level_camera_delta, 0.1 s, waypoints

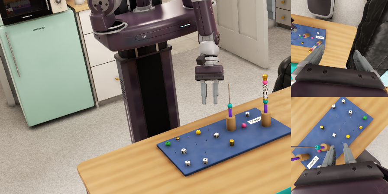R 129 667 1279, -12 86 -50, -97 1 25, 28. L 427 428 1416, 0 100 0, 92 0 40, 94. Base. Camera 778, -6 43 90, 99 15 0

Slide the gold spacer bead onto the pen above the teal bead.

R443515485500503500500 L500500499500500500500 B500500500
